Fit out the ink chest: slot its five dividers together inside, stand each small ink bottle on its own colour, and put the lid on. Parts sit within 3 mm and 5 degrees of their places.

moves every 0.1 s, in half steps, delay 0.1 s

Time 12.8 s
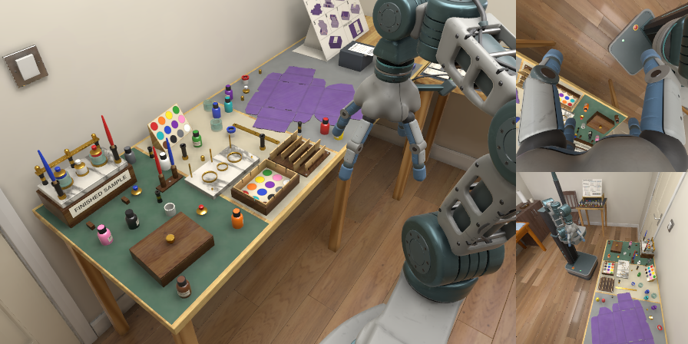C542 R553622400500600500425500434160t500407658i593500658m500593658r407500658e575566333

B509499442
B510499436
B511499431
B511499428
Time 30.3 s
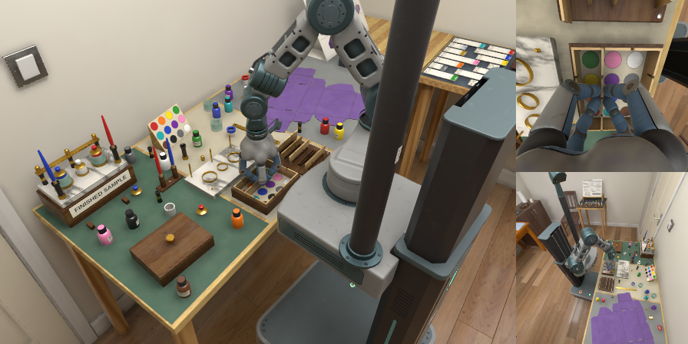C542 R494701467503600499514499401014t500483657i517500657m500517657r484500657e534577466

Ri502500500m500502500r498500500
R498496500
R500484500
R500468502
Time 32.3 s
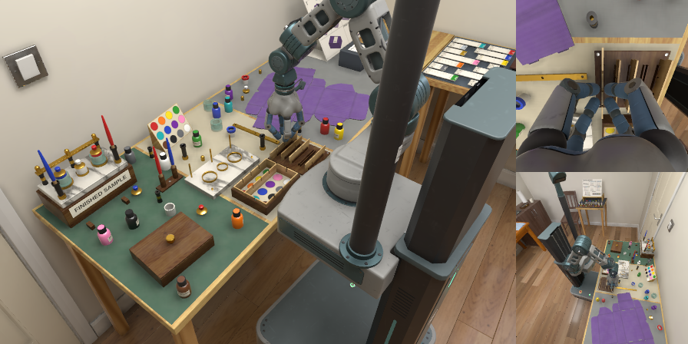C542 R513694512500600499513499401018t500481658i519500657m500519657r481500657e551575482

hold
hold
hold
R500508500
R500516500
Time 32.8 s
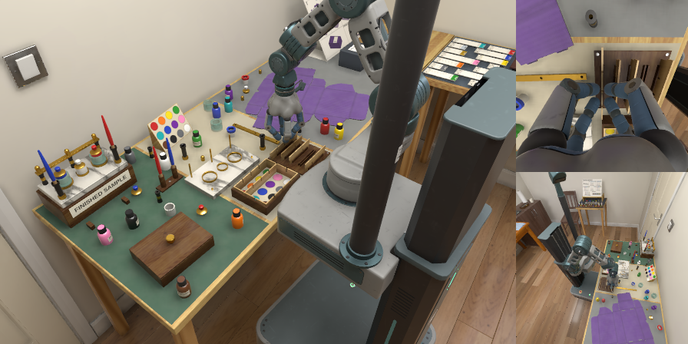C542 R513695511500600500513500401018t500481658i519500657m500519657r481500657e551575482

R500522500
R500522498t500505500i496500500m500496500r505500500
R500520498
R500514500502500502500t500506500i496500500m500495500r505500500
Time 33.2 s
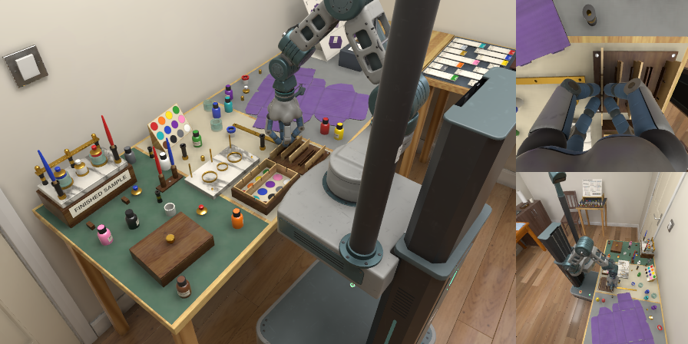C542 R513699511500600500513499401014t500484658i517500657m500517657r483500658e548577484

R500508500t500506500i496500500m500495500r505500500
R500504500500500500500t500502500i496500500m500500501r505500500
Rt500505497i494500497m500493496r507500496
Rt500513491i481500488m500480487r519500487
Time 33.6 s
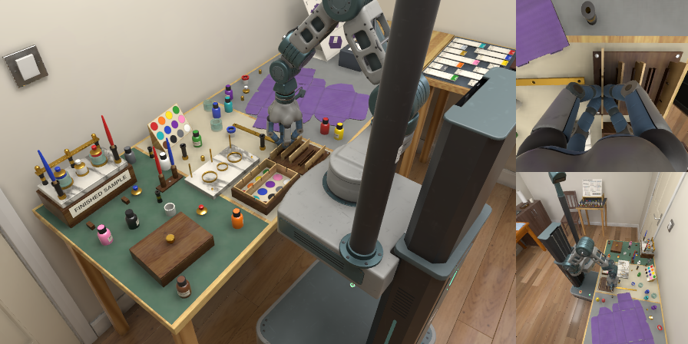C542 R513701511500600500513500401008t500488658i514500658m500515658r487500658e548578484

Rt500521486i470500479m500469478r530500478
Rt500522485i469500477m500468477r532500476
R500496500t500521486i470500478m500470478
R500484500t500520487i471500479
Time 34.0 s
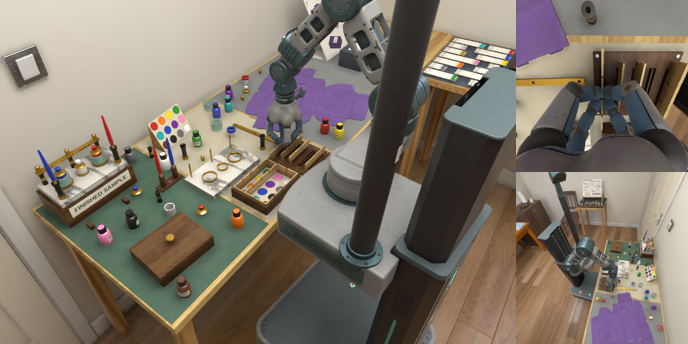C542 R513701511500600500513500401002t500490656i511500656m500511656r489500656e547578485

R500468500
R500448498
R499432494
R495430473498500502500
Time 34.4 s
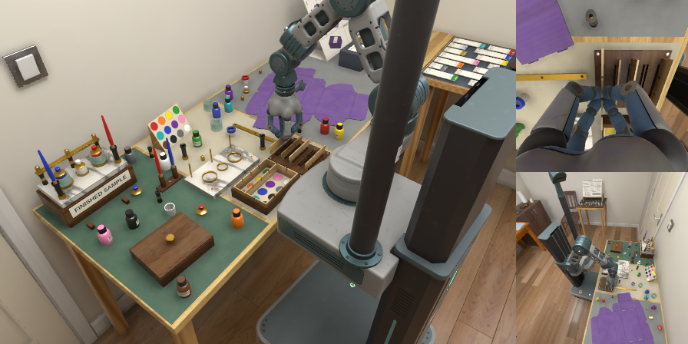C542 R513692511500600500513500401002t500490656i511500656m500511656r489500656e551575482

R487438448496500502500
R482452424496500504500
R477468407494500503500
R476480399494500503500
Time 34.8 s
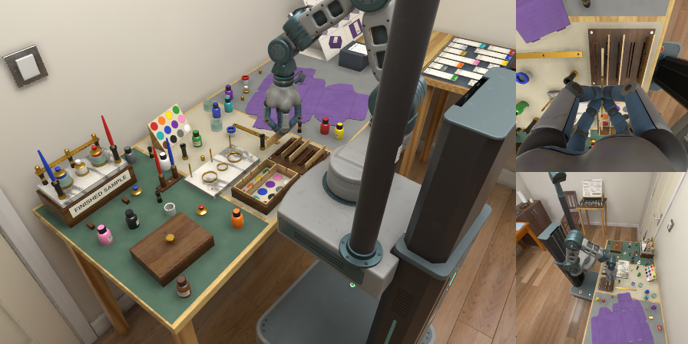C542 R510680498497600498513499401002t500490656i511500656m500511656r489500656e559569473

R474488397492500503500e513496467
R475498395492500503500
R477508395493500505500
R477522409493500505500
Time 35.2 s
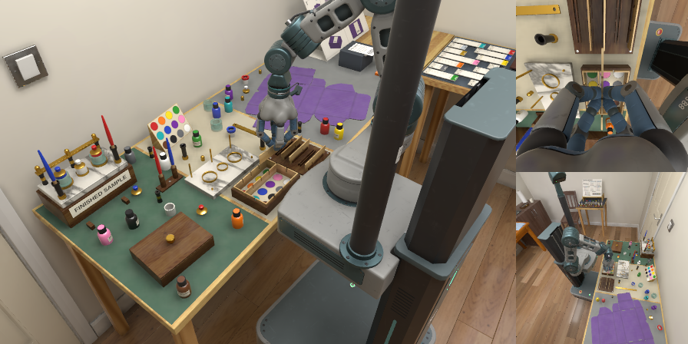C542 R505678476495600494513494401002t500490656i511500656m500511656r489500656e561567466

R481532426494498503500
R489538453
R494538475498500502500
R499528492
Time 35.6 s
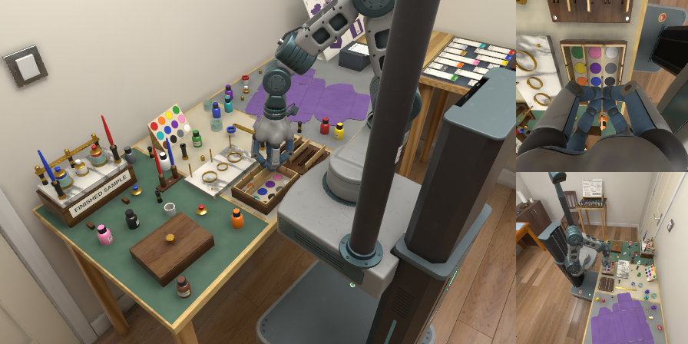C542 R501685462493599491514492401002t500490656i511500656m500511656r489500656e556568464

R500518498
R500510500
R498506502
hold
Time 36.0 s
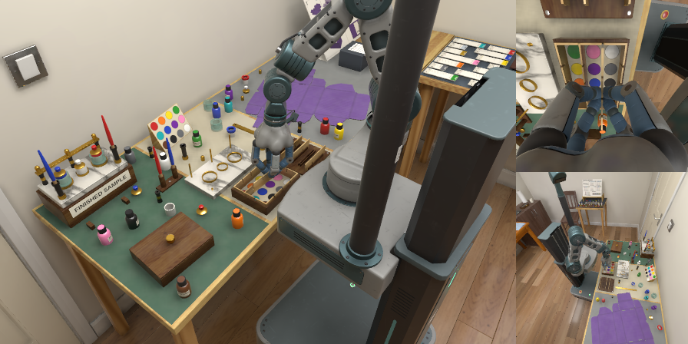C542 R501689461492599490513491401002t500490656i511500656m500511656r489500656e553569464

R500500500
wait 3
R502500500502500498500
R504502500504500498500
R502508500
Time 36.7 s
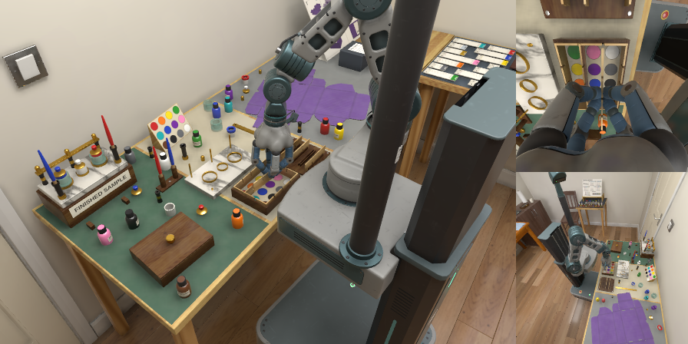C542 R501689462492599491513492401002t500490656i511500656m500511656r489500656e552569464

R500514500
R500518500
R500518500
R500514500
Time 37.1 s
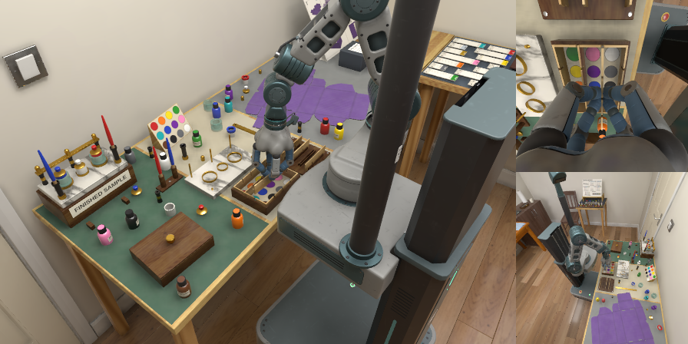C542 R502692462493599492513493401002t500490656i511500656m500511656r489500656e550570464

R500512502
R502512502
R504510504
R504506504
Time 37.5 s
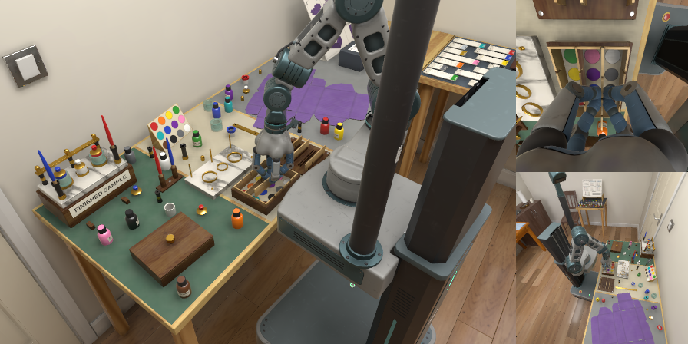C542 R502695462493599492513493401002t500490656i511500656m500511656r489500656e548571465

R504506504
R502508502504500496500
R500510500509500493500
R500510498511500493500
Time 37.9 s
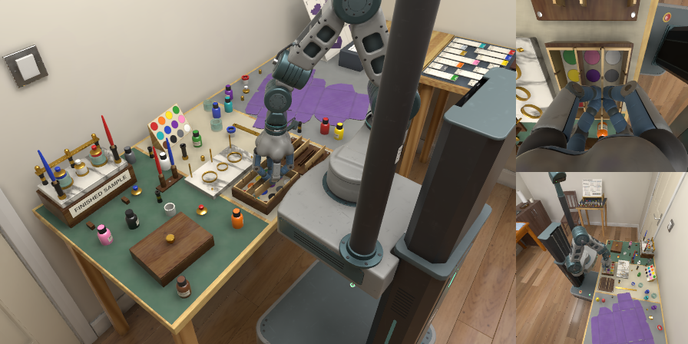C542 R502696462493600493513494401002t500490656i511500656m500511656r489500656e546571465

R500508498509500493500
R500508498509500493500
R498510498507500493500
R498510498504500496500
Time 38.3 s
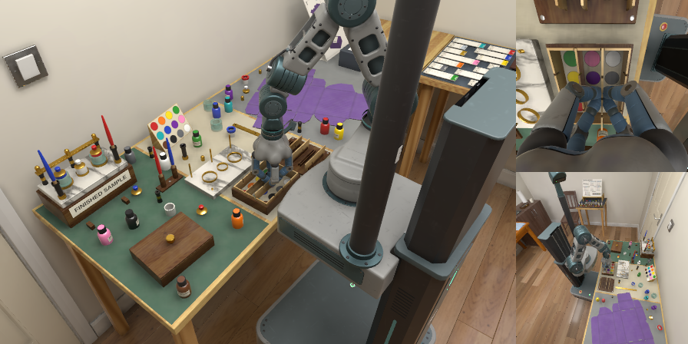C542 R502697462498600500513500401002t500490656i511500656m500511656r489500656e543572463

R500512498
R500514500
R500514500
R500512500
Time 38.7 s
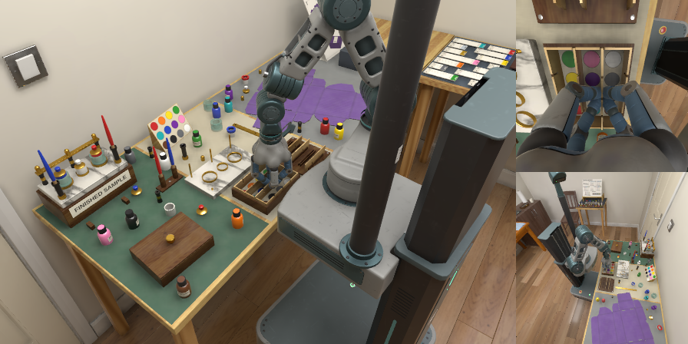C542 R502700462500600502513502401002t500490656i511500656m500511656r489500656e540573462

R500508500
R500506500
hold
Ri471499478m499471479r531499476
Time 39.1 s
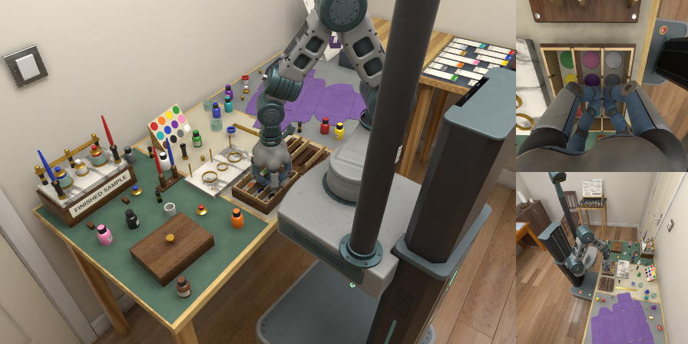C542 R502701462500600502513502401002t500490656i511500656m500511656r489500656e538574462

hold
Rt500515491i477499484m500477485r524499483
R498498498t500505498i492500496m500492496r509500496
R498496498t500499500i501500500m500501500r499500500
Rt500497500i503500500m500503500r497500500
Rt500496499i504500499m500504499r496500499
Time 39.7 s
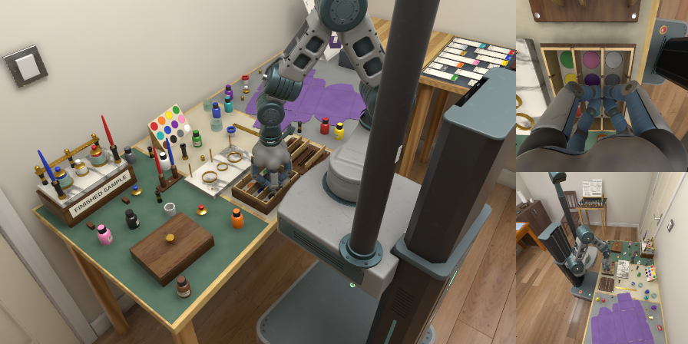C542 R502701461500600502513502401006t500488657i513500656m500513656r487500657e539574462

R500498500
Rt500498500i502500500m500502500r498500500
Rt500498500r498500500
Rt500497501i501500501m500502501r497500501
R500496500i502500501m500502501
R500484500t500498501i502500501m500502501r498500501
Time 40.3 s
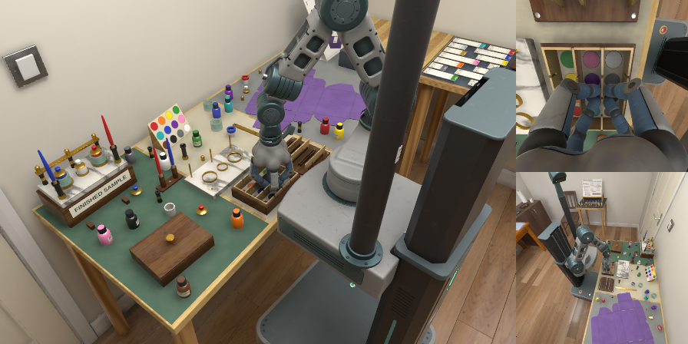C542 R502701461500600502513502401015t500483656i517500656m500517656r483500656e539574462

R500470500m500502501
R503452506
R508440517r499500500
R522442538
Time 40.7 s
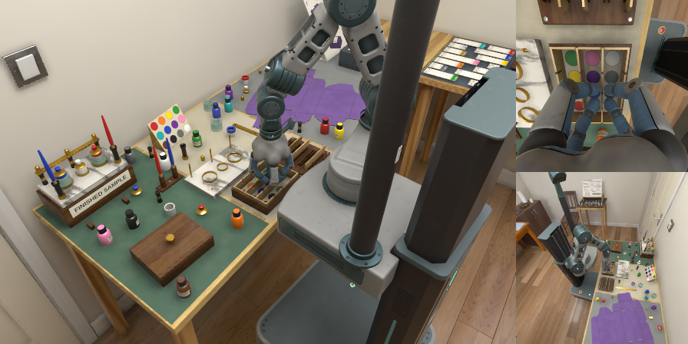C542 R502694462500600502513502401019t500481657i519500657m500519657r481500657e544571462

R536452562498500498500
R544466579
R549482589
R551496592498500500500
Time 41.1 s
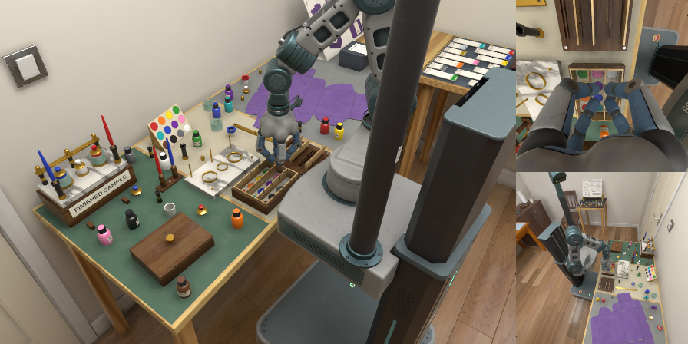C542 R509684474500600501513501401019t500481657i519500657m500519657r481500657e558566465

R549508589
R544524579
R534536564
R522540540
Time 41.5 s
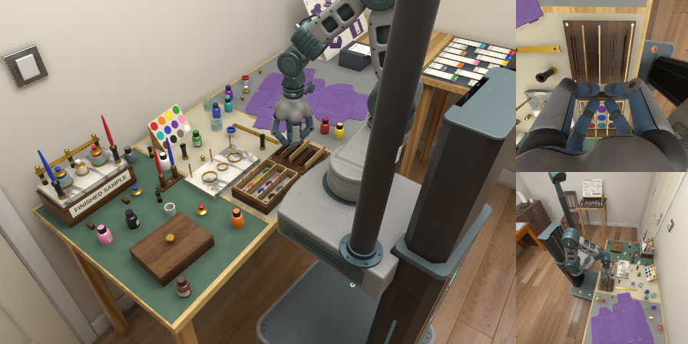C542 R519685492500600499513499401019t500481657i519500657m500519657r481500657e561567470

R512536521
R503526506
R500516502e494512501
R500508500e498506500
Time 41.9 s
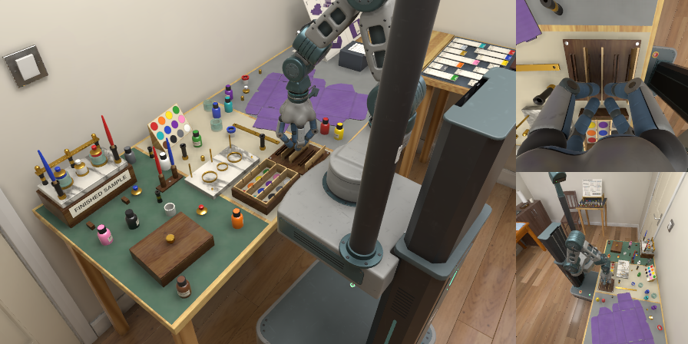C542 R522693498500600500513500401019t500481657i519500657m500519657r481500657e557569475

R502504498e498500502
Re498498502
hold
hold
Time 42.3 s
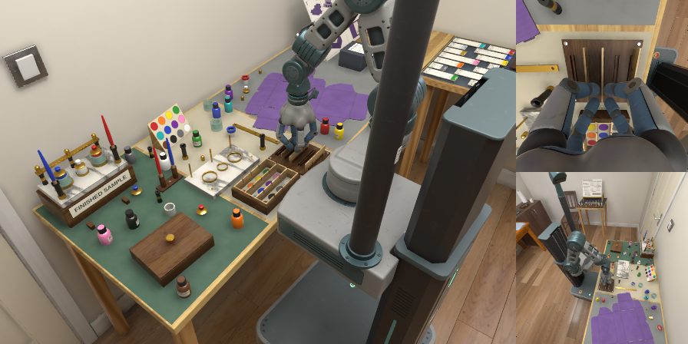C542 R522694498500600500513500401019t500481657i519500657m500519657r481500657e556570475

hold
R498508500498502500500
R498516498
R498522498
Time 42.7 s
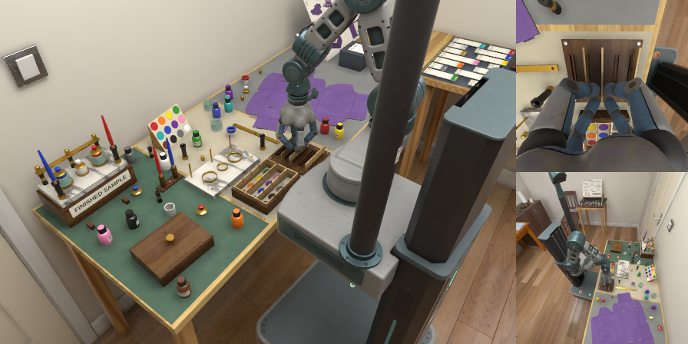C542 R522695498500600500513500401019t500481657i519500657m500519657r481500657e556570475

R500522498t500505500i496500500m500496500r504500500
R500520500
R500516500t500505500m500496500r504500500
R500508500t500505500i496500500m500496500r505500500
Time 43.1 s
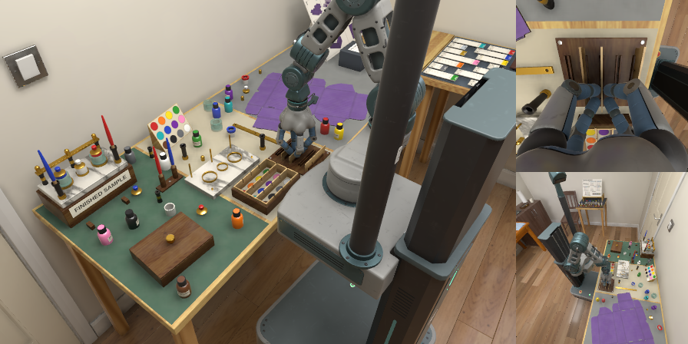C542 R522699498501600499512499401013t500485657i516500657m500517657r483500657e552572478

R500502500t500503500i496500500m500496500
Rt500499500i501500500m500501500r505500500
Rt500505497i494500497m500494497r506500497
Rt500514492i481500489m500480489r518500489
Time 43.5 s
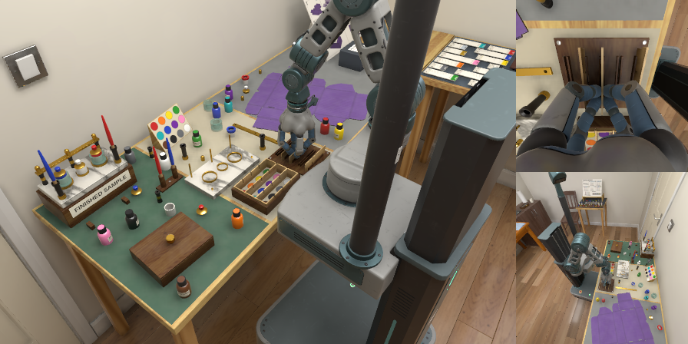C542 R522700498500600499512499401009t500487658i515500658m500515658r487500658e552573478

Rt500522487i470500480m500469479r529500479
R500498500t500522486i468500477m500468477r531500477
R500486500
R500468500i470500478
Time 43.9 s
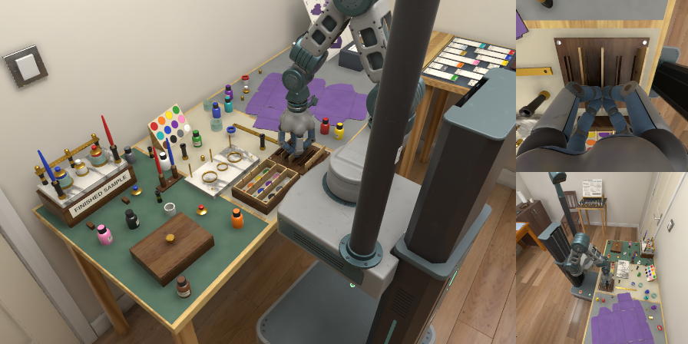C542 R522700498500600499512499401003t500490656i511500656m500511656r489500656e552573478

R500446500
R498430498500504500500
R495430493500512502500
R489438489500522502500
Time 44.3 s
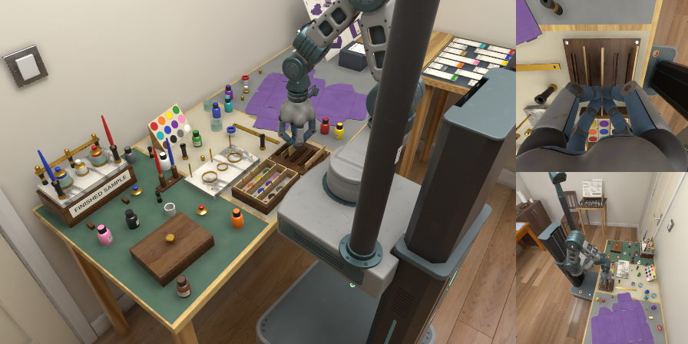C542 R522690498500600500511500401002t500490656i511500656m500511656r489500656e559568473

R486454484500532502500
R484468484500536502500
R484480482498538502500
R482486482498538502500
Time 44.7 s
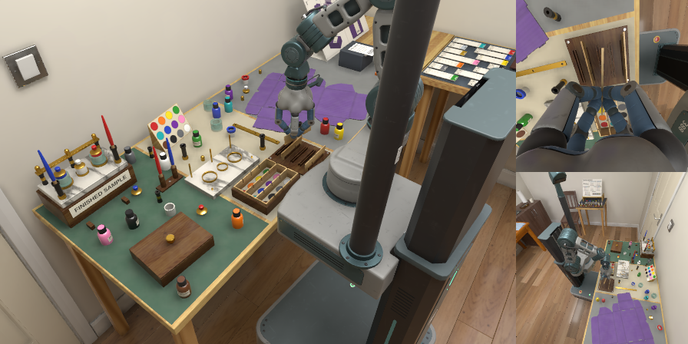C542 R519679495498600500490500400002t500490656i511500656m500511656r489500656e567566468

R480490482500536502500
R482494480500536502500
R482496480500538504500
R482498480500538504500
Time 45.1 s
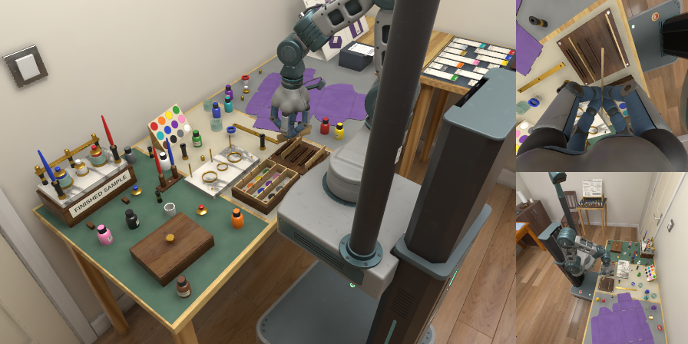C542 R515677491497600500463499407002t500490656i511500656m500511656r489500656e567565466

R480500480500536502500e495502489
R480502480498536502500
R482504478500538504500
R482506482500538504500
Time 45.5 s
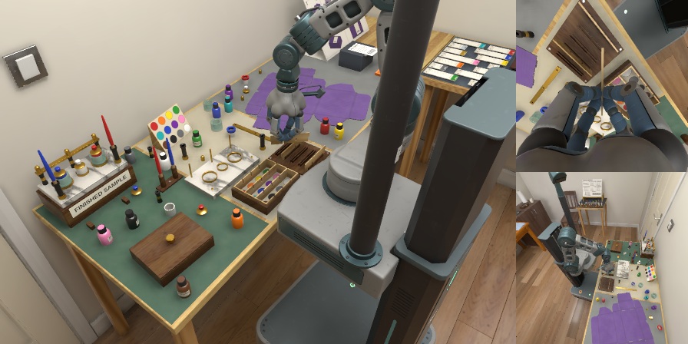C542 R511677487495600501439498421002t500490656i511500656m500511656r489500656e566566465

R482508482500536502500
R482508480500536502500
R480510480500538504500
R482510480500538504500
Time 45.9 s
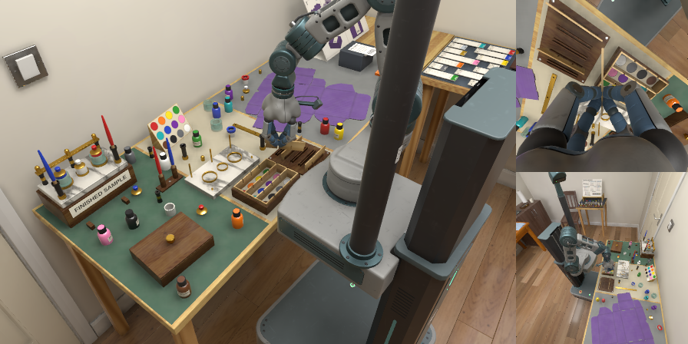C542 R507678483493600503420496441002t500490656i511500656m500511656r489500656e564566465

R482512480500536504500
R482514482500536504500
R484516482498538502500i470499478r531499477
R484520482498536502500
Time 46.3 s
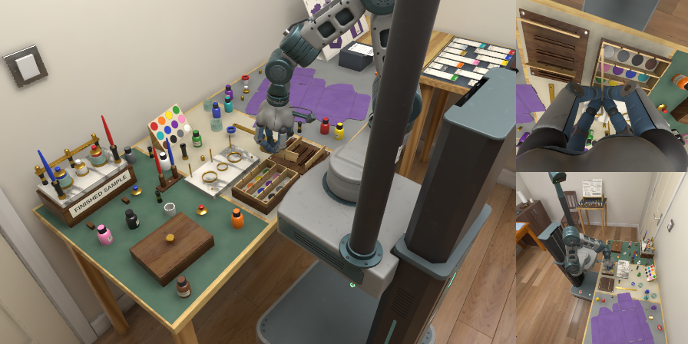C542 R503681478492600505407494465002t500490656i511500656m500511656r489500656e560567464

R486526484500528502500
R489530489500520502500
R495524493500510502500
R498516498
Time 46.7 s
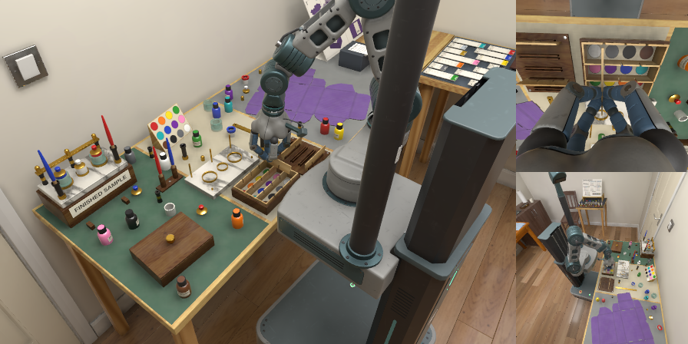C542 R500686475492599506401493486002t500490656i511500656m500511656r489500656e554569464

R500510500
Ri470499478r531499477
Ri470499478r531499477
Ri470499478r531499476
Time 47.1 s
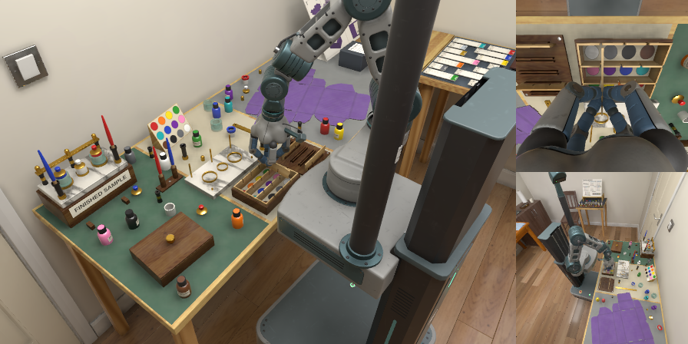C542 R500689475491599506401492487002t500490656i511500656m500511656r489500656e552569464

R500502500t500520487i470499478r531499476
Ri470499478r531499477
Ri470499478r531499477
Ri470499478r531499477
Ri470499478r531499477
R502502500504500498500i470498478r531498477
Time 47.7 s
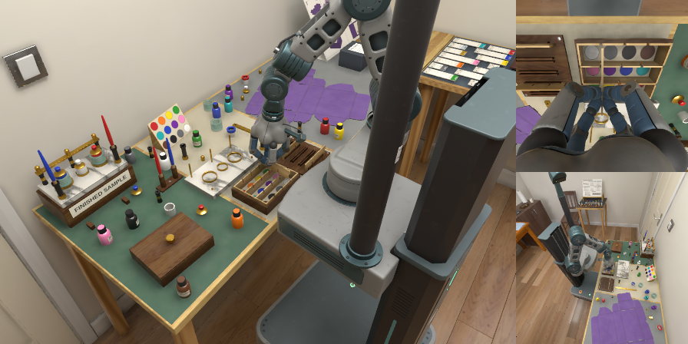C542 R500689475491599506401492487002t500490656i511500656m500511656r490500656e552569464

R504506500506500499500i470498478r531498477
R504512500i470498478r531498476
R502516500i470498478r531498476
R500516500i470498478r531498477
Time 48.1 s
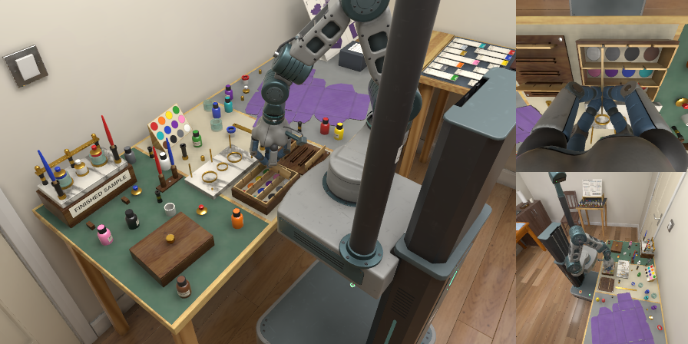C542 R500691475492599509401493487002t500490656i511500656m500511656r490500656e551570464

R498516500i470498478r531498477
R500516500i470498478r531498477
R500514500i470498478r531498477
R502512498i470498478r531498477
